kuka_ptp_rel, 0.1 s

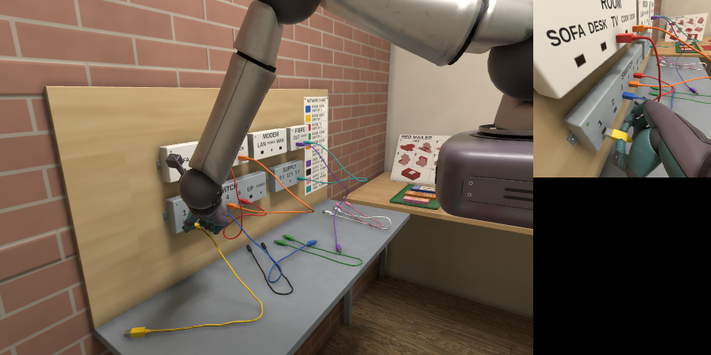R joints -28 71 -2 80 96 -46 20, 668 129 982, 66 9 -75, 8 -100 -5, 3, tips 18 33 107, 18 59 109, 6 45 63, -10 44 56, -22 42 50. Torso joints 908. Base. Camera 80 568 1278, 61 -76 -24, -79 -62 -4

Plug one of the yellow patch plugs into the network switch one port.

PTP_REL {A1 0.42, A2 -0.16, A3 0.24, A4 0.12, A5 0.09, A6 0.68, A7 0.13}
GRIP(0.0)
